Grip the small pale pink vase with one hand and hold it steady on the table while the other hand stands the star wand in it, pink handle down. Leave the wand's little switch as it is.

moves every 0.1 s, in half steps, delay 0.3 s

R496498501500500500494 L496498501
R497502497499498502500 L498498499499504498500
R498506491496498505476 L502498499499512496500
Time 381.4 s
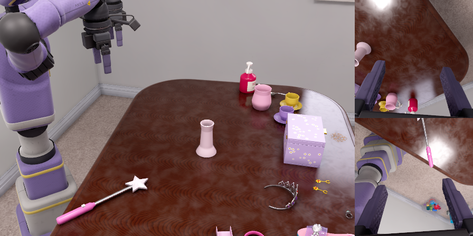C532 R447603481500600500549500413068e416563435 L445610550500600500451500587068e403573586

R502512484493494510500 L511498497499524489500
R505520474487490515488 L521496493498538485500
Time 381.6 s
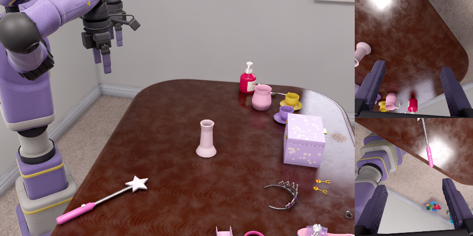C532 R447603481500600500549500413068e416563435 L445610550500600500451500587068e403573586

R505526468486488519500 L527496491499550481500
R505526466486488521500 L530496490501556475500
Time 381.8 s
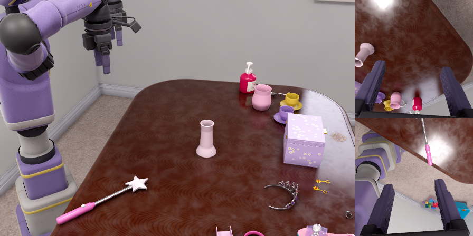C532 R447604479497600498550500413044e416563434 L446610550502600500457501590068e403573586

R504520472487490517500 L530494490501558473500
R500512484491494510500 L530494490505558474500
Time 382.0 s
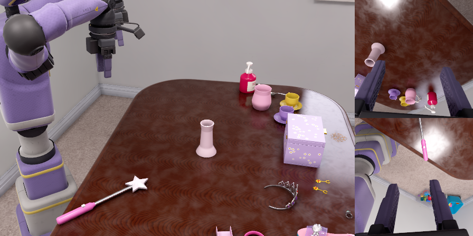C532 R449607476490599493554500416037e418564435 L449610549508600498473504596068e403574586

R498506491496496505500 L530494490507556473500
L530494488510556472500e502506501
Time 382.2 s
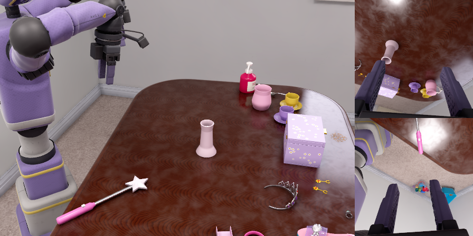C532 R449609473484598489557500418037e421565435 L452609548515599496489505599068e404575586

L530494490512556470500
L530492490515554469500
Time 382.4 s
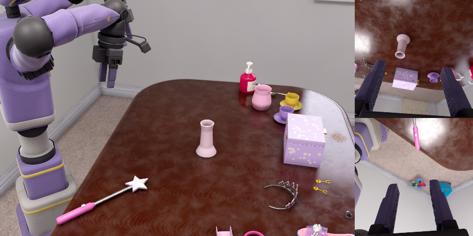C532 R450611471480597485559500419037e422565436 L457609546525597493517503598068e404576587

L530492490519554470500
L530494490521552470500
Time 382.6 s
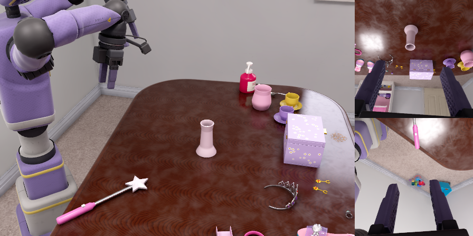C532 R450611471479597485560500420037e422566435 L460608545534594490538496592068e404577587

L530494490523550469500
L530492490524550467500
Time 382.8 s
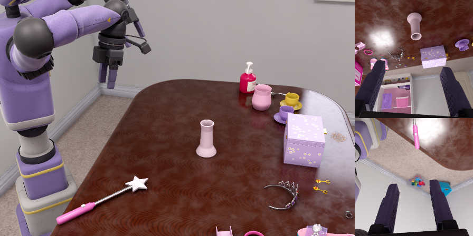C532 R450611471479597485560500420037e422566435 L464607544542590488555485582068e405578587

L530492490526548468500
L530492490528546466500
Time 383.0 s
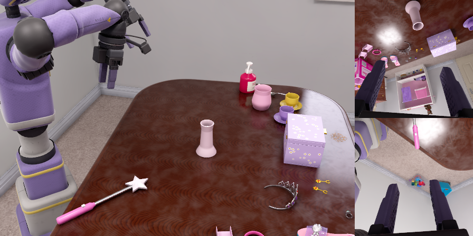C532 R450611471479597485560500420037e423566436 L468607542550586486568472568068e405579587

L530492490532544467500e504502495
L530492490532544465500
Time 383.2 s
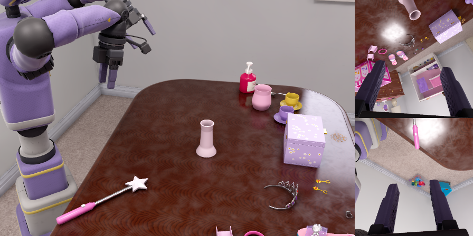C532 R450611471479597485560500420037e422566435 L471606541555582485574461555068e405580587

L530490490535542464500
L528490489537538465500
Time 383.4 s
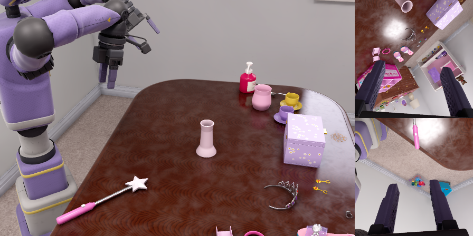C532 R450611471479597485560500420037e422566435 L475606540562576482576446537068e406581587

L528490489537536465500
L528490489539536463500
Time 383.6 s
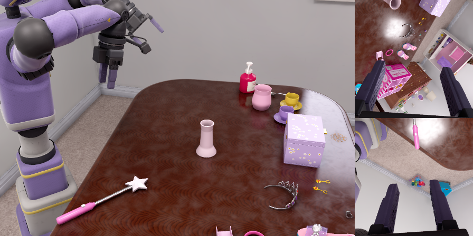C532 R450611471479597485560500420037e422566436 L479605538570569480571431511068e406581587

L527492491541532464500
L527490491541530464500
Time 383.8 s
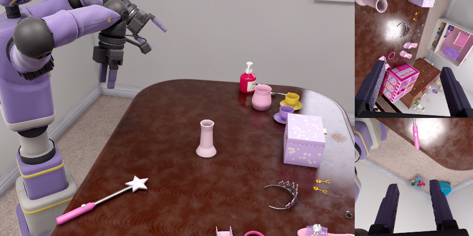C532 R450611471479597485560500420037e422566436 L483604537576562479561422491068e407582586

L527490491544528462500
L527490491544526462500
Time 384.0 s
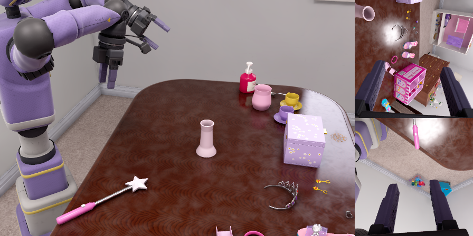C532 R450611471479597485560500420037e422566436 L487603536581554477547417471068e407582586

L528490489546522463500
L528490489546520461500
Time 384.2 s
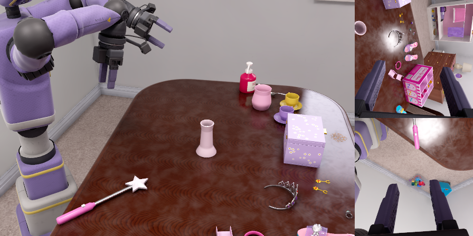C532 R450611471479597485560500420037e422566436 L490602535585546476531418452068e408583585

L525490490546518461500
L525490490548516461500
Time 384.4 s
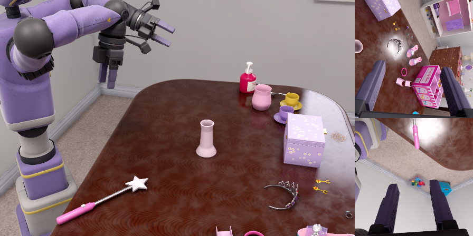C532 R450611471479597485560500420037e422566436 L494601533589538475515424436068e409583583

L525490490548512461500
L525490490548510461500
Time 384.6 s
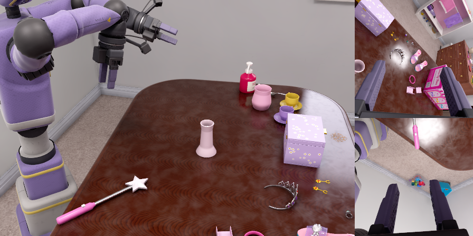C532 R450611471479597485560500420037e422566436 L498600532592529474499436423068e410584582

L525490492548508463500
L522490494545504465500
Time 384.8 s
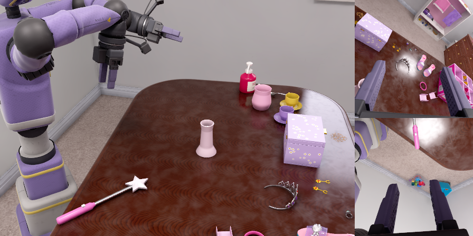C532 R450611471479597485560500420037e422566436 L501599531594521474486453413068e412586580

L516492494535502472500
L507494496522500481500
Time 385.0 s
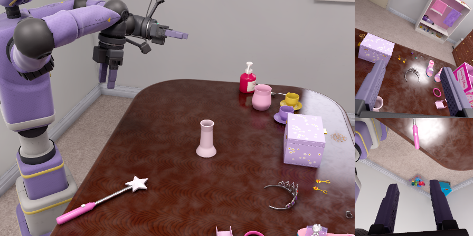C532 R450611471479597485560500420037e422566436 L504599530596512473477472407068e413588577

L501496498511500491500
hold
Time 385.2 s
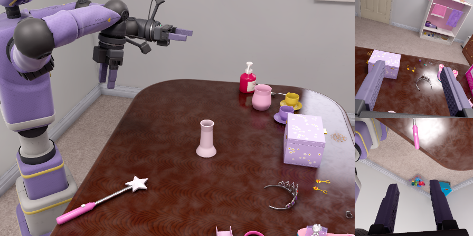C532 R450611471479597485560500420037e422566436 L507598529596504473474491404068e415590575

hold
hold
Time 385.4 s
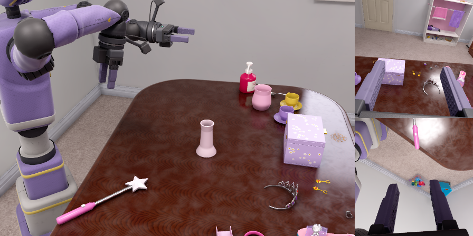C532 R450611471479597485560500420037e422566436 L508597528596501473474499404068e416592573

hold
R494498500 L493496502
L491496502
R494498500
